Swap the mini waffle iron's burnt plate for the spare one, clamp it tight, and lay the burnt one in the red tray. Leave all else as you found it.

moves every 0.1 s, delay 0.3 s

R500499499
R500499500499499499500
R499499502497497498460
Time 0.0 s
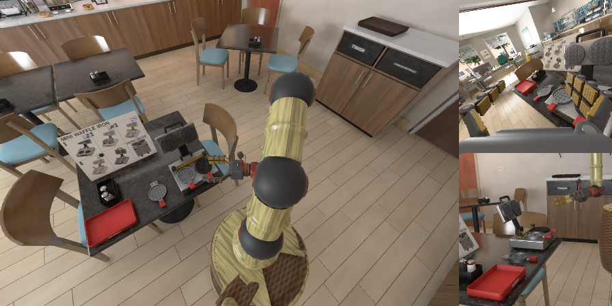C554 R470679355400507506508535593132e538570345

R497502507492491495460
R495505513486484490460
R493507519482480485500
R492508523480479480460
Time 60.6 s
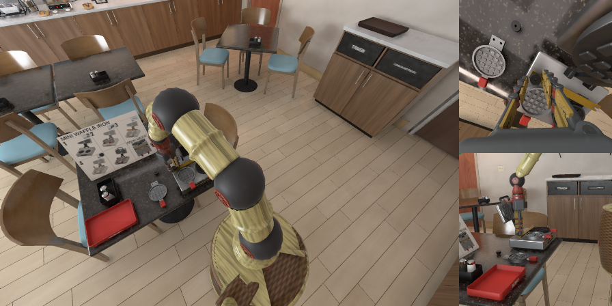C554 R418720383500600500548500588031e468572331

R501498500500453500500
R501498500501448500500
R501498500501446500500
R501498499501445500500
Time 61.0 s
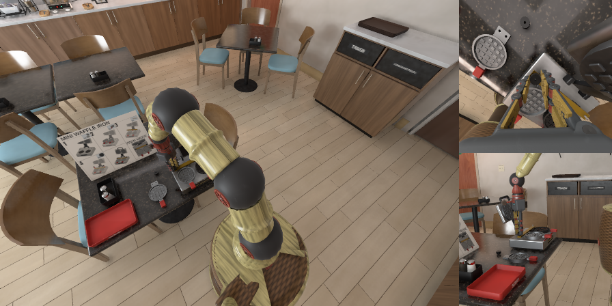C554 R418720383500600500504500600025e467572331

R501498499501445500500
R502498499500445500500
R502498499500445501500
R502498499500445500500
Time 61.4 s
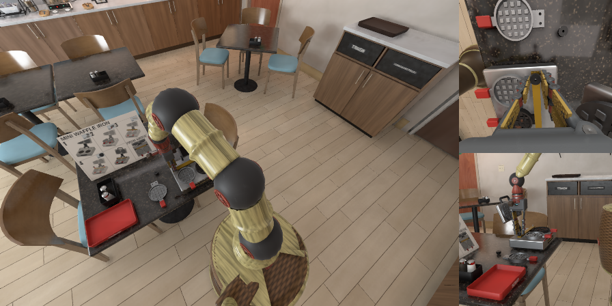C554 R418719383501600500429500571024e467572331

R502498499500446500500
R502498499500446500500
R502498499500445500500
R502498499500445500500
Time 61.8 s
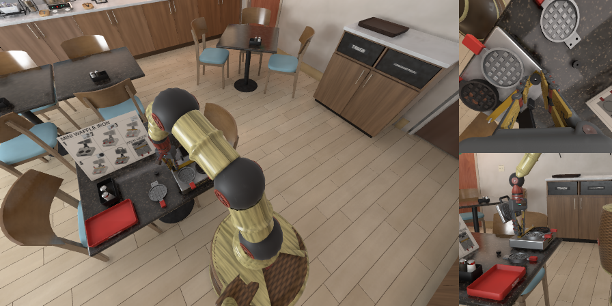C554 R418719383500600500400500505024e468572331

R502498499501445500500
R503498499501445500500
R503498499500445500500
R503498499500445499500
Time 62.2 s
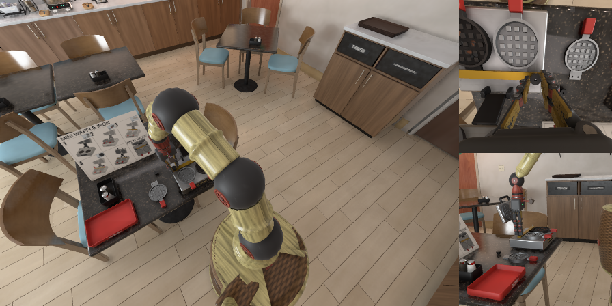C554 R418719383500600500437500423024e468572331

R503498499501446499500
R503498499501446500500
R503498499501445500500
R503498500501445500500
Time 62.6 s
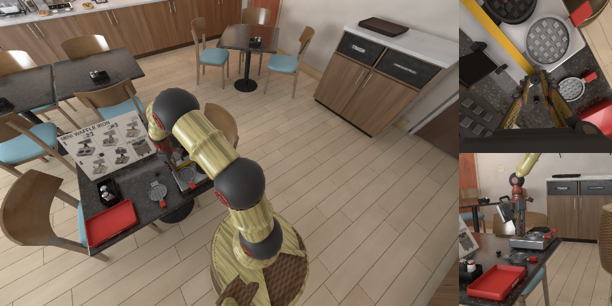C554 R418719382500600500504500400024e468572331

R503498500501445500500
R503498500501445500500
R503498500501445500500
R503498500501446500510
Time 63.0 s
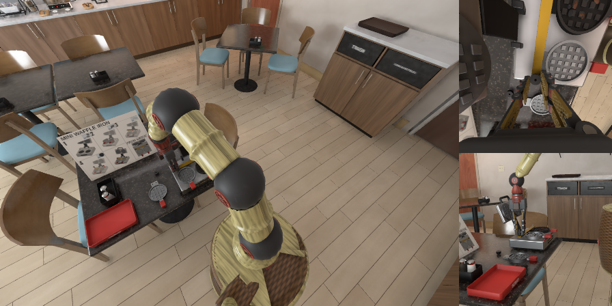C554 R418719382500600499583499444024e468572331

R502498500501451501500
R502498500501458501500
R502498500501475500500
hold
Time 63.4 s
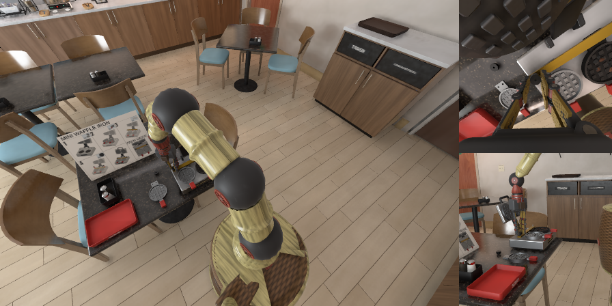C554 R418719382500600499598500521024e468572331

hold
R501499500500500501500
hold
hold
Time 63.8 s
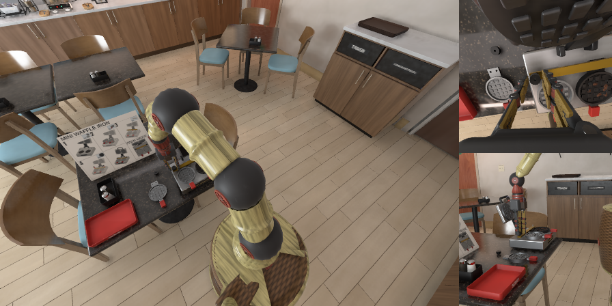C554 R418719382501600500591499542035e468572331

hold
R502498500500517500500
R502498500500535500500
R501498500500544500500
R501498500499549500500
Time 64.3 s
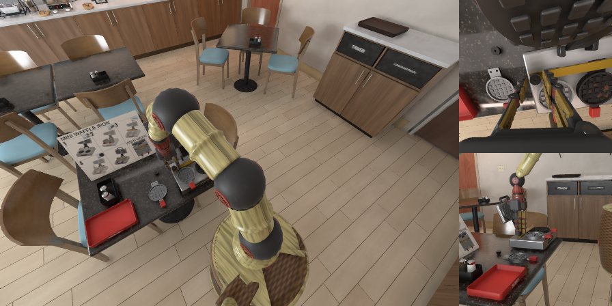C554 R418719383500600500592500539035e468572331

R501498500499551500500
R501499500500551500500
R501499500500551500500
R501498499500552500500
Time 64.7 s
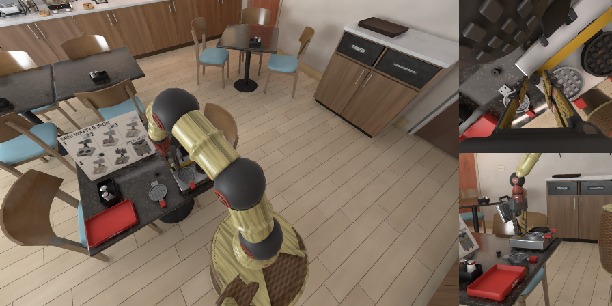C554 R418719383500600500598500481035e468572331

R501498500500552500500
R501498500499551501500
R501499500499551501500
R502498500500551500500
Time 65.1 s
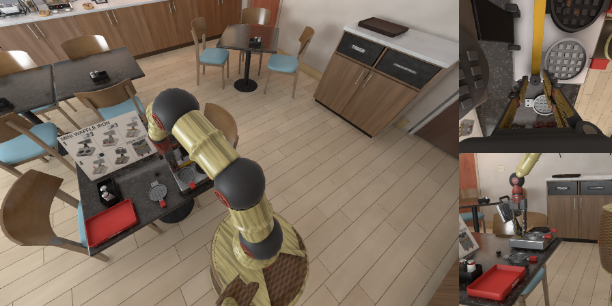C554 R418719383501600500547500412035e467572331

R502498500500551500500
R501498499499551500500
R501499499499552500500
R501499500500552500500
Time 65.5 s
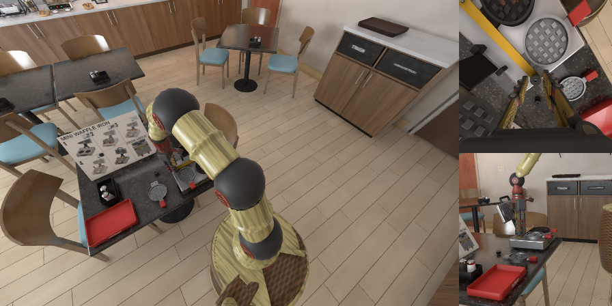C554 R418719383500600500472500404035e468572331

R501498500500551500500
R501498500499551501500
R501498500499551501500
R502498500500551500500
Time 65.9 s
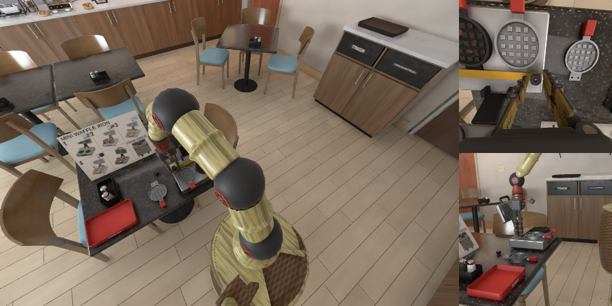C554 R418719383501600500412501452035e467572331

R502498500500551500500
R501498499500551500482
R501499499499547500500
R501499500499539501500
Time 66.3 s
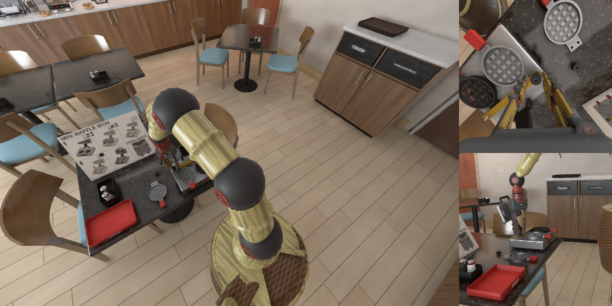C554 R418719383500600500404500528035e468572331

R501499500500523501500
R502498500500505500500
R502498500500483500500
R501498500501465500500
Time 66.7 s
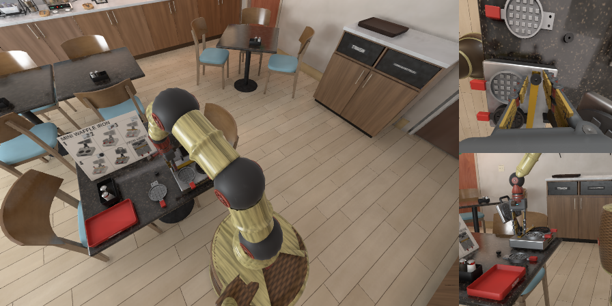C554 R418719383500600500440500580032e468572331

R501497500501454500500
R501497500501449500500
R502497500500447500500
R502497500500446500500
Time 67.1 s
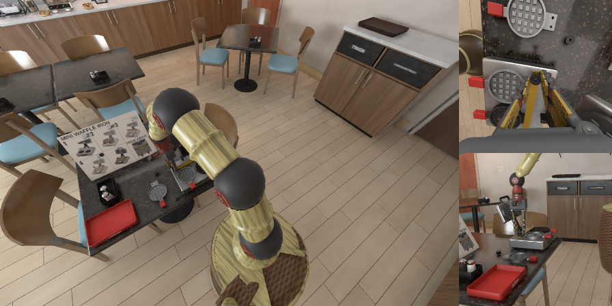C554 R418719383500600500417500556025e468572331

R502497499501446500500
R502497499501446500500
R502497499500446500500
R502496499500446500500
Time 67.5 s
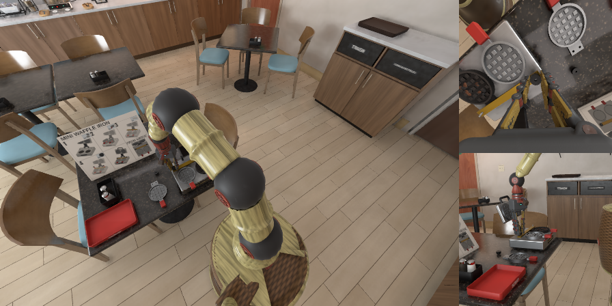C554 R418719383500600500402500478024e468572331

R502496499501446500500
R502496499501446500500
R502496499501446499500
R502496499501446499500
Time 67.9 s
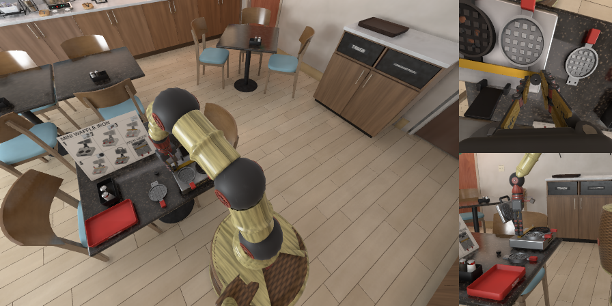C554 R418719382500600500449500414024e468572331

R502496499501446500500
R502496499501446500500
R502495499501446500500
R502495500501446500500
